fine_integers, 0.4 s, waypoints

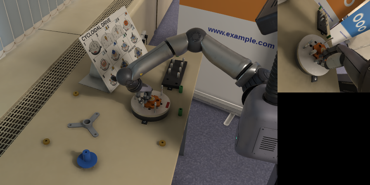R 508 -204 72, 0 0 -100, -57 -82 0, 4, tips 13 32 104, 20 50 105, 6 47 105, -8 36 48. Base. Camera 228 773 903, 23 -76 -61, -96 -29 0
50770,-20405,7248,-29973,9373,35,378,1266,3215,10429,1995,5049,10537,560,4656,10548,-836,3563,4783,0,0,0

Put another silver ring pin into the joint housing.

50727,-20437,6761,-29977,9378,25,0,1314,3562,10379,1944,4743,10485,554,4456,10475,-834,3524,4776,6,15,-6
